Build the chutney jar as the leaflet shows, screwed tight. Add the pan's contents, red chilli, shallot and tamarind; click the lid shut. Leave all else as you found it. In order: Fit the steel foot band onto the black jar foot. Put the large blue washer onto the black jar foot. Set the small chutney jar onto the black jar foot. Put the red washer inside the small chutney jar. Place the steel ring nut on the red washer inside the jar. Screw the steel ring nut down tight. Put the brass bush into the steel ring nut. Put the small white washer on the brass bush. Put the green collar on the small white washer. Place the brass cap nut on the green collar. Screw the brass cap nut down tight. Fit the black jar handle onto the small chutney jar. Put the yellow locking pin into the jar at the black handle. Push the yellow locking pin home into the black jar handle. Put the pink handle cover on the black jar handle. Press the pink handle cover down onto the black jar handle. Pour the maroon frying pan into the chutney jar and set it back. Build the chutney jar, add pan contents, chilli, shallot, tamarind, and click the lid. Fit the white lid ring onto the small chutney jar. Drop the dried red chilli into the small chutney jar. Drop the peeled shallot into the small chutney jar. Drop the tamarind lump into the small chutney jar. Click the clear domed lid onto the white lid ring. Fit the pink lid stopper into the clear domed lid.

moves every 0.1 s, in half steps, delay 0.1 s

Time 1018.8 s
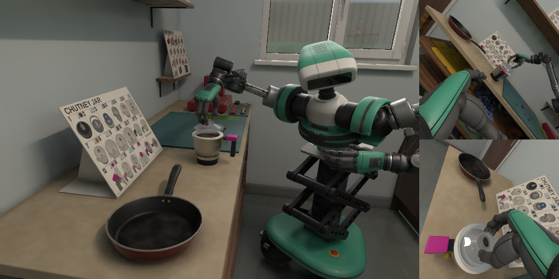C519 R502571511500600500439500421035t516520624i523570625m507572625r490543556l478541551e534547610 L616586484446504584584498554096t515522618i521385619m504384620r487384617l472388596e721536487

hold
hold
hold
hold
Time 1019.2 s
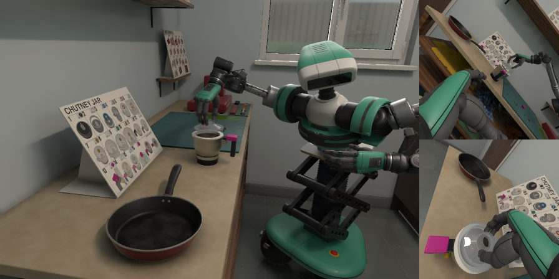C519 R502571511500600500439500421035t516520624i523570625m507572625r490543556l478541551e534547610 L616586484446504584584498554096t515522618i521385619m504384620r487384617l472388596e721536487

hold
R500500500
R500504500500500502500
R498508500502500502500
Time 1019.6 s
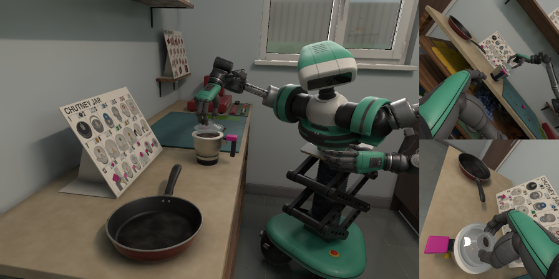C519 R501571511500600500439500421035t516520624i523570625m507572625r490543556l478541551e534547610 L616586484446504584584498554096t515522618i521385619m504384620r487384617l472388596e721536487

R498510502502500502500
R498510502502500504500
R498510502
R500508500502500502500
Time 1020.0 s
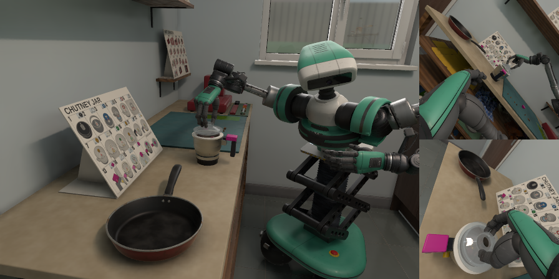C519 R501573511498600502439500421035t516520624i523570625m507572625r490543556l478541551e534547610 L616586484446504584584498554096t515522618i521385619m504384620r487384617l472388596e721536487

R500510500
R500510500t501522495i499490498m499488496
hold
R500504502
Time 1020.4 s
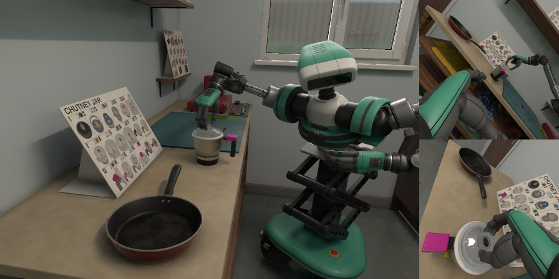C519 R501575511498600502439501421035t516520624i524570625m506571625r490543556l478541551e534548610 L616586484446504584584498554096t515522618i521385619m504384620r487384617l472388596e721536487

R500504500
R500504500
R500502500
R500504500
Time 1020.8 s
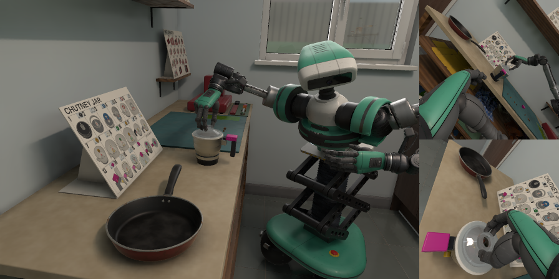C519 R501576511498600502439500421035t516520624i524570625m506571625r490543556l478541551e534548610 L616586484446504584584498554096t515522618i521385619m504384620r487384617l472388596e721536487

hold
R500500500
hold
hold
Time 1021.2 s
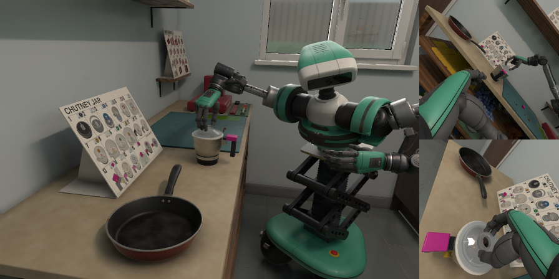C519 R501576511498600502439500421035t516520624i524570625m506571625r490543556l478541551e534548610 L616586484446504584584498554096t515522618i521385619m504384620r487384617l472388596e721536487

hold
hold
hold
hold
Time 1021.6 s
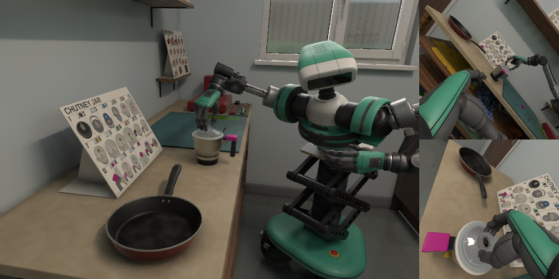C519 R501576511498600502439500421035t516520624i524570625m506571625r490543556l478541551e534548610 L616586484446504584584498554096t515522618i521385619m504384620r487384617l472388596e721536487

hold
R500504502
R500510502
R500516500
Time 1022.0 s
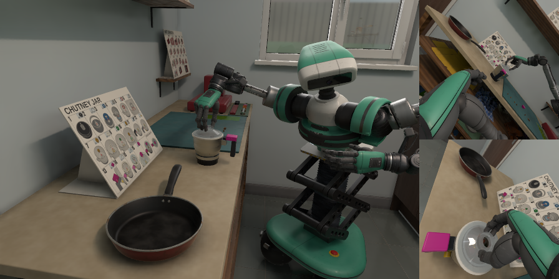C519 R501576511497600502439500421036t516520624i524570625m506571625r490543556l478541551e534548610 L616586484446504584584498554096t515522618i521385619m504384620r487384617l472388596e721536487

R500520500
R498524500
R498526500
R498526500
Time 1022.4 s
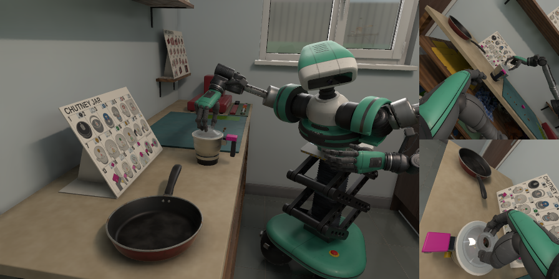C519 R501577511497600501439499421035t516519624i524569625m506571624r490543556l478541551e534548611 L616586484446504584584498554096t515522618i521385619m504384620r487384617l472388596e721536486

R498528500m500490498
R498530500
hold
R498532500
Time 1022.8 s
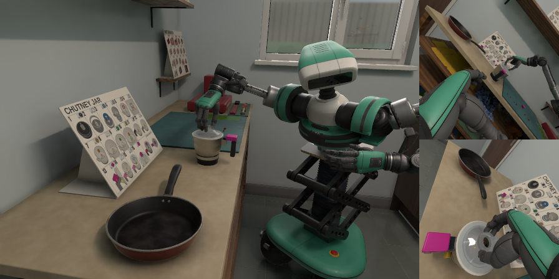C519 R501577511496600500439498421035t515519624i524569625m506571624r490543556l478541551e534548611 L616586484446504584584498554096t515522618i521385619m504384620r487384617l472388596e721536486

hold
hold
hold
R496510500502500498500
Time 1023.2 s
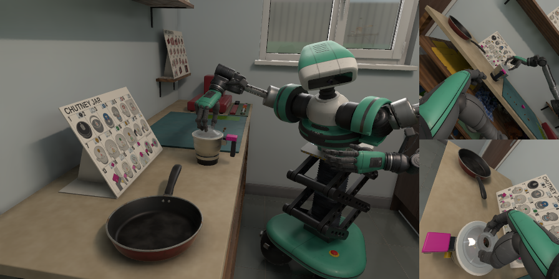C519 R501577511496600500439498421035t515519624i524569625m506571624r490543556l478541551e534548611 L616586484446504584584498554096t515522618i521385619m504384620r487384617l472388596e721536486

R496514500504500498500
R496514500
R498512500504500498500
R496510500
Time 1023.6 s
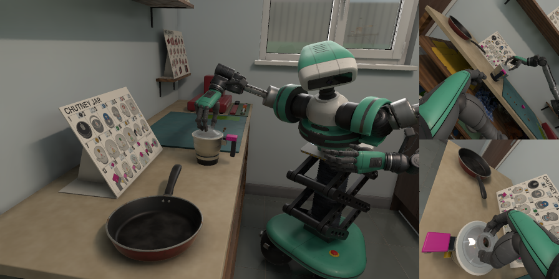C519 R501577511497600501439499421035t516519624i524569625m506571625r490543556l478541551e534548611 L616586484446504584584498554096t515522618i521385619m504384620r487384617l472388596e721536487

hold
hold
hold
hold
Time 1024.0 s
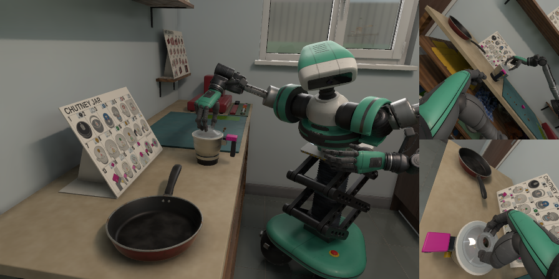C519 R501577511497600501439499421036t516519624i524569625m506571625r490543556l478541551e534548611 L616586484446504584584498554096t515522618i521385619m504384620r487384617l472388596e721536487

hold
hold
hold
hold
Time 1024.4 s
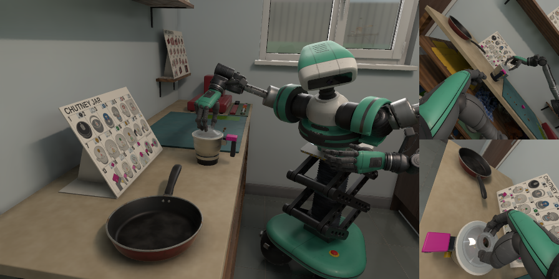C519 R501577511497600501439499421036t516519624i524569625m506571625r490543556l478541551e534548611 L616586484446504584584498554096t515522618i521385619m504384620r487384617l472388596e721536487

hold
hold
hold
hold
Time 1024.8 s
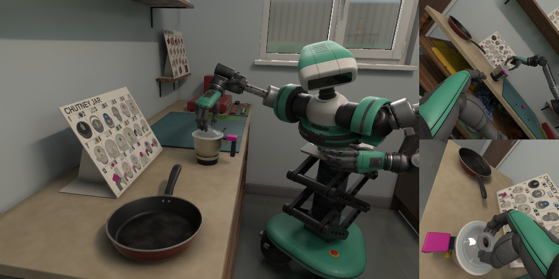C519 R501577511497600501439499421036t516519624i524569625m506571625r490543556l478541551e534548611 L616586484446504584584498554096t515522618i521385619m504384620r487384617l472388596e721536487

hold
hold
hold
hold
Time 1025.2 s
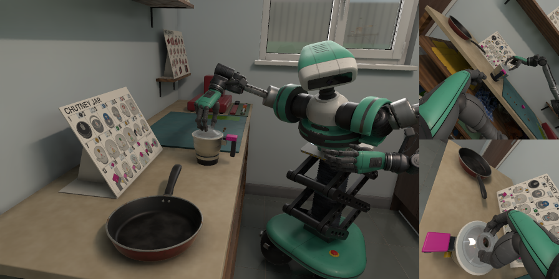C519 R501577511497600501439499421036t516519624i524569625m506571625r490543556l478541551e534548611 L616586484446504584584498554096t515522618i521385619m504384620r487384617l472388596e721536487

hold
hold
hold
hold
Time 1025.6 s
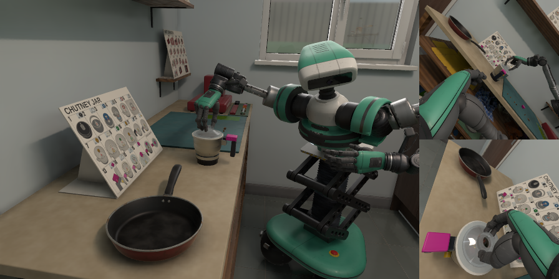C519 R501577511497600501439499421036t516519624i524569625m506571625r490543556l478541551e534548611 L616586484446504584584498554096t515522618i521385619m504384620r487384617l472388596e721536487

hold
hold
hold
hold
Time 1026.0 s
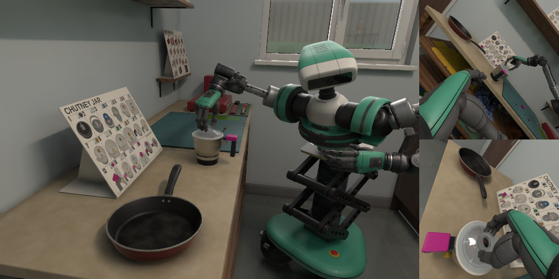C519 R501577511497600501439499421036t516519624i524569625m506571625r490543556l478541551e534548611 L616586484446504584584498554096t515522618i521385619m504384620r487384617l472388596e721536487

hold
hold
hold
hold
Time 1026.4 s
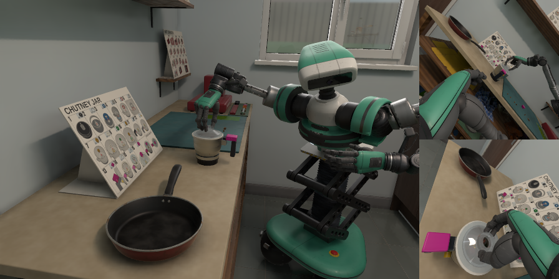C519 R501577511497600501439499421036t516519624i524569625m506571625r490543556l478541551e534548611 L616586484446504584584498554096t515522618i521385619m504384620r487384617l472388596e721536487

hold
hold
hold
hold
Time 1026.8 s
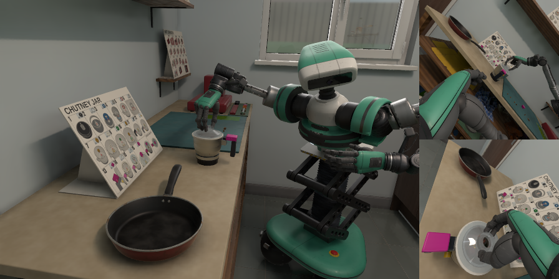C519 R501577511497600501439499421036t516519624i524569625m506571625r490543556l478541551e534548611 L616586484446504584584498554096t515522618i521385619m504384620r487384617l472388596e721536487

hold
hold
hold
hold
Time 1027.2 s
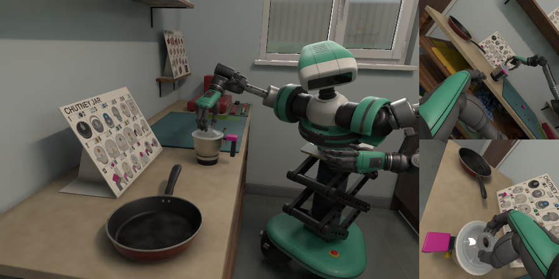C519 R501577511497600501439499421036t516519624i524569625m506571625r490543556l478541551e534548611 L616586484446504584584498554096t515522618i521385619m504384620r487384617l472388596e721536487

hold
hold
hold
R498500500500500500500
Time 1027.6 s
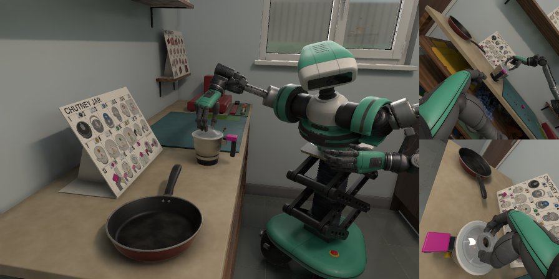C519 R501577511497600501439499421036t516519624i524569625m506571625r490543556l478541551e534548611 L616586484446504584584498554096t515522618i521385619m504384620r487384617l472388596e721536487

hold
hold
R498502500
hold
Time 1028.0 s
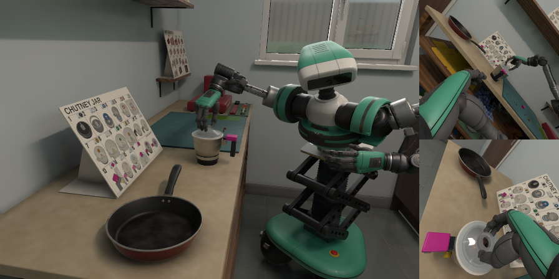C519 R501576511497600501439499421035t516519624i524569625m506571625r490543556l478541551e534548611 L616586484446504584584498554096t515522618i521385619m504384620r487384617l472388596e721536487

R500500500
Rm500489496
hold
hold
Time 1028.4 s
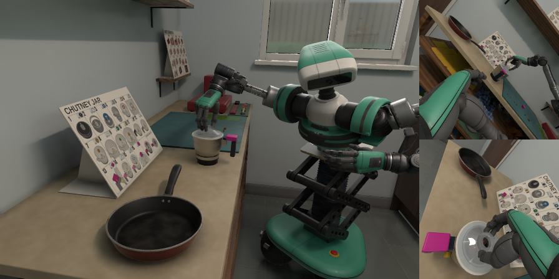C519 R501576511497600501439499421036t516519624i524569625m506571625r490543556l478541551e534548611 L616586484446504584584498554096t515522618i521385619m504384620r487384617l472388596e721536487

R498502500t500514498i499494499m500493498
R498508500t500502500i500499500m500499500
R498512500502500498500t500499500i500501500m500501500
Rt500499500i500502500m500502500
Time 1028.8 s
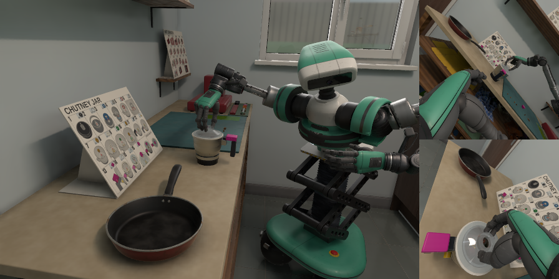C519 R501577511497600501439499421037t516518625i524570626m506571625r490543556l478541551e534548611 L616586484446504584584498554096t515522618i521385619m504384620r487384617l472388596e721536487

Rt500499500i500502500m500503500
R498510502t500498500i500503500m500503501
Rt500497500i500503500m500505501
hold
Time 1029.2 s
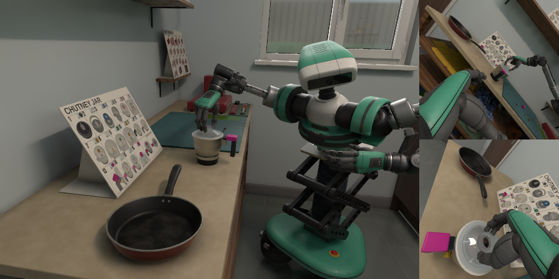C519 R501577511497600501439499421042t516516625i524573625m506573624r490543556l478541551e534548611 L616586484446504584584498554096t515522618i521385619m504384620r487384617l472388596e721536487

Rm500505502
Rt500498499i500501500m500503501
Rm499500500
Rt500499499m500498499
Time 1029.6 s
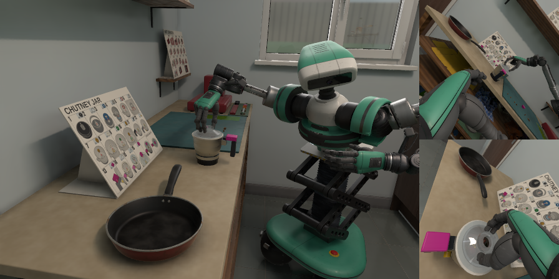C519 R501577511497600501439500421047t516513624i524574625m506578626r490543556l478541551e534548611 L616586484446504584584498554096t515522618i521385619m504384620r487384617l472388596e721536487

R500500500t500502500
R500488500
R500476500
R500466500t500502500i500502500r500499502l500499501
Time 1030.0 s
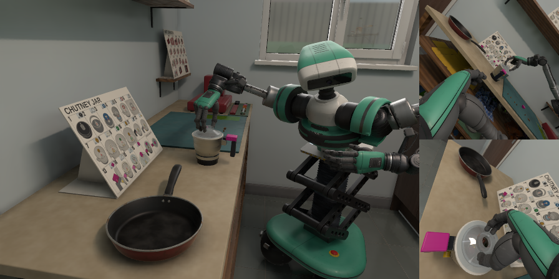C519 R501576511498600502439500421046t516515624i524575625m506576625r490543556l478541551e534548611 L616586484446504584584498554096t515522618i521385619m504384620r487384617l472388596e721536487

R500468500m500501500r500497504l500499503
R500480500r500498506l501498506
R500494500r500499504l500500504
Rl500500502
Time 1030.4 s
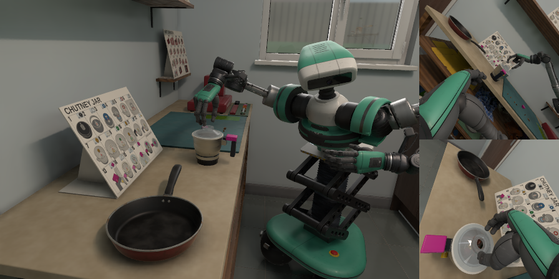C519 R500571511498600502439500421045t516516624i524576625m506577625r490540561l478540555e535545609 L616586484446504584584498554096t515522618i521385619m504384620r487384617l472388596e721536487

Rt499501501r500500502l500500502
hold
Rr500500502
Rr500500502l501500502
